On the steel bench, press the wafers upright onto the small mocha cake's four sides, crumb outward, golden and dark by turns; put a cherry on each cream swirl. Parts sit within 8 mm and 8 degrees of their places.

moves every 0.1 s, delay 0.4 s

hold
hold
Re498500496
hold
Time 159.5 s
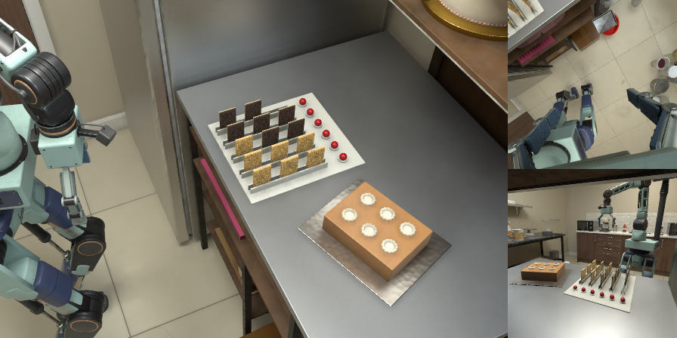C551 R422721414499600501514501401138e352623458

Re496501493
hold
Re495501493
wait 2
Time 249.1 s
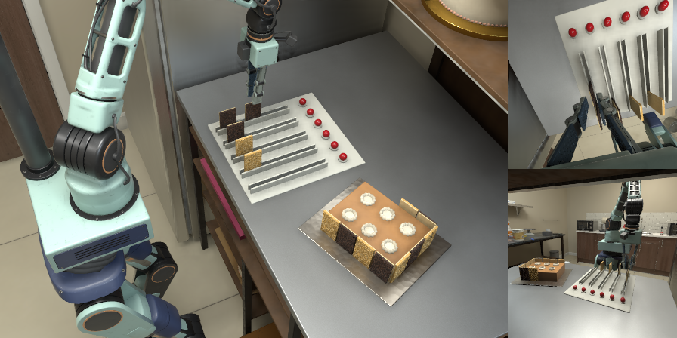C551 R506761526493600496541499409022e450644486

R500521498
R501519499
R500511500
hold
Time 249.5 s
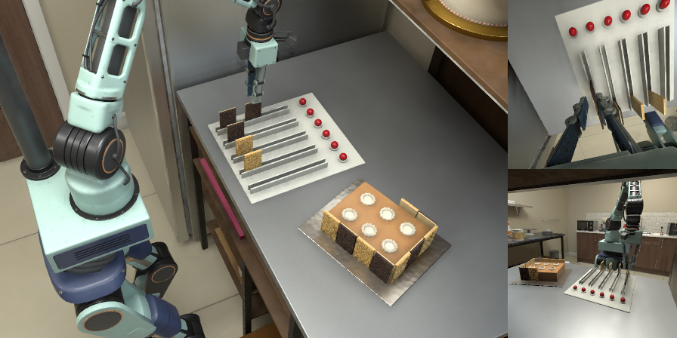C551 R505761526492600496540500408022e450644486

hold
R500500500500500500486
hold
hold
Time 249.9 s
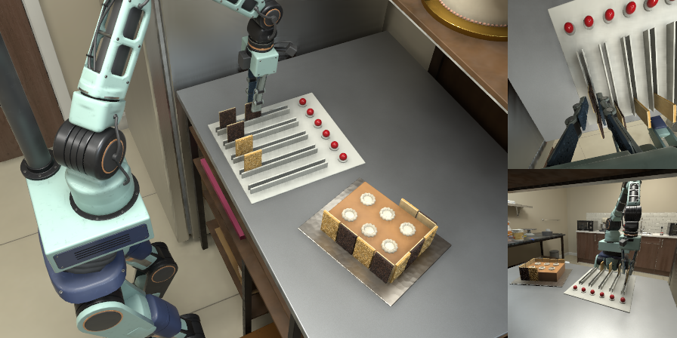C551 R505768526491600496540500408022e453646489

hold
hold
hold
R500494500
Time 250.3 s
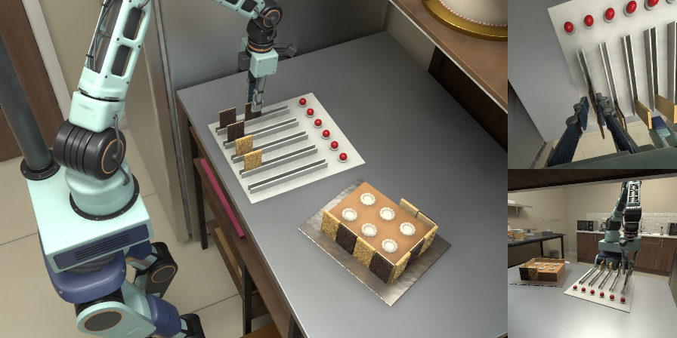C551 R505768526491600496540500408015e453646489

R500488500
R500484500
R502483499500499500500
R509484493500494500500
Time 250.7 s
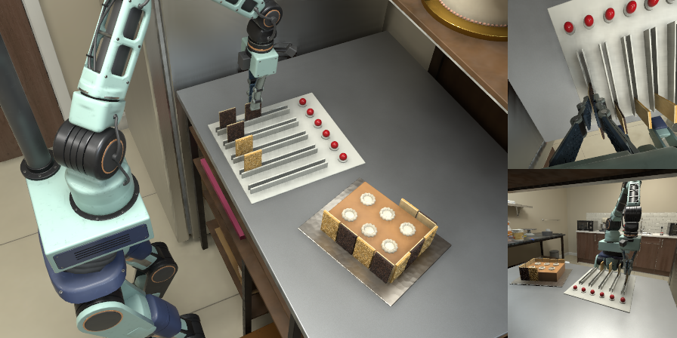C551 R505768526491600496540500408007e453646489

R519488486500489500500
R528491479501483500500
R535494474502479499500
R541496469502475499500
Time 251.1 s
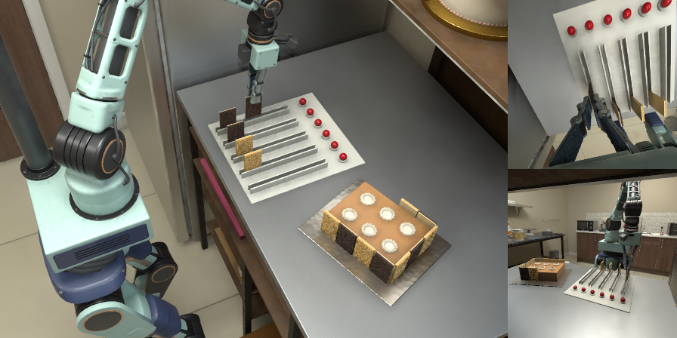C551 R506761525491600496542500409007e451644486

R545498466501472498500
R548500464501469498500
R550501462501467498500
R550502460500466498500e528510486
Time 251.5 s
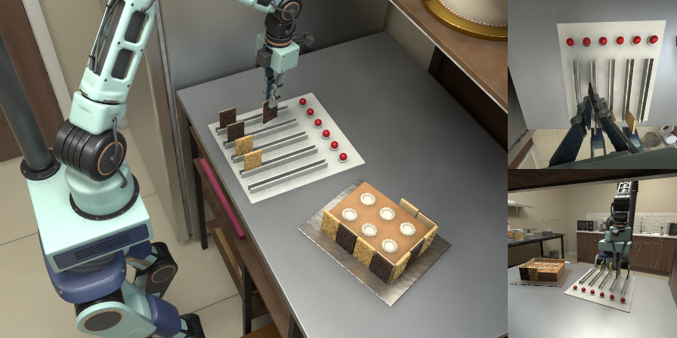C551 R519758516493600496564502423007e457643481

R550503459500465498500
R548504461500466498500
R548504459499466498500
R547506458499467498500
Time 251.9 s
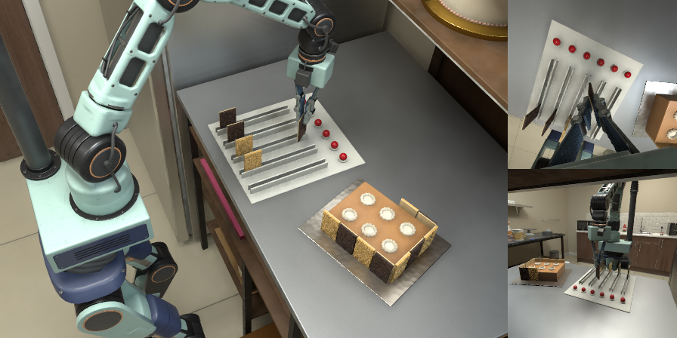C551 R540758500497600496592501461007e469645475

R545506458499469498500
R544507457498471498500
R541507458498473499500
R535508461498477499500
